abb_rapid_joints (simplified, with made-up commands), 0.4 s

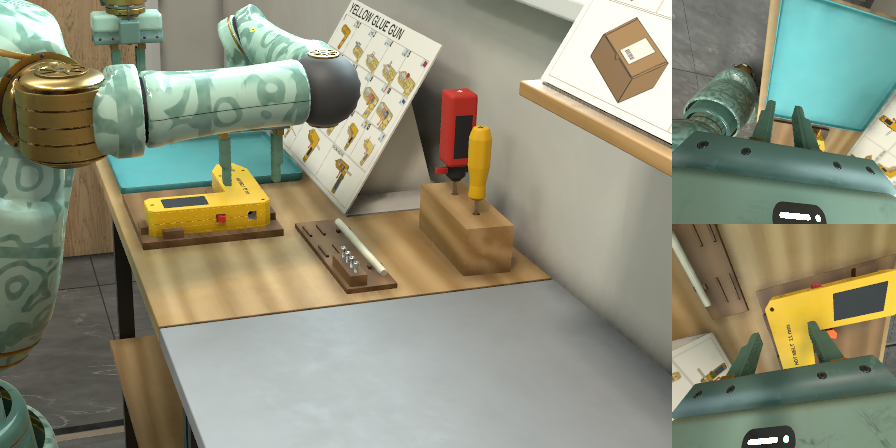R joints 108 19 -89 102 -127 117 -28, 488 -47 80, -2 -6 -100, -95 32 0, 64. L joints 113 61 -78 124 -124 129 90, 443 259 160, 0 0 -100, 94 -33 0, 25. Torso joints 177. Base. Camera -347 -1388 616, 56 75 -36, 81 -59 2
T_ROB_R: MoveAbsJ [107.6,19.1,-88.7,101.5,-127.1,117.1,-27.9], v10, fine, tool0;
T_ROB_R: g_MoveTo 64.4;
T_ROB_L: MoveAbsJ [112.9,60.8,-78.0,123.9,-123.6,128.6,89.6], v10, fine, tool0;
T_ROB_L: g_MoveTo 24.6;
Set_torso [177.4];
Set_base [0.0,0.0,0.0];

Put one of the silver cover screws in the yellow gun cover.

T_ROB_R: MoveAbsJ [108.8,37.1,-89.4,111.2,-125.2,114.6,-35.1], v300, fine, tool0;
T_ROB_L: MoveAbsJ [112.9,60.7,-78.0,123.9,-123.6,128.7,89.6], v10, fine, tool0;
Set_base [0.0,-0.1,0.0];
